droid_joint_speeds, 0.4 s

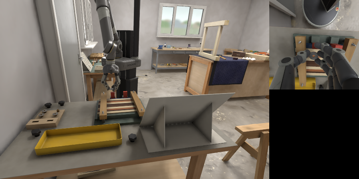R joints -17 22 32 135 -32 33 -84, 316 269 980, -1 0 -100, -81 59 1, 22, tips 0 -25 176, 30 9 178, 0 20 178, -30 13 178. Torso joints 853. Base. Camera 908 1037 1353, -69 -62 -37, -68 73 3

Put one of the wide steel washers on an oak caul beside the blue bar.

[-0.56, -0.10, 0.12, 0.13, 0.04, -0.04, 0.68, 0.95, 0.000, 0.000, 0.000, 0.000, 0.000, 0.000, 0.000, 0.000, 0.000, 0.000, 0.000, 0.000, 0.000, 0.000, 0.000, 0.000]
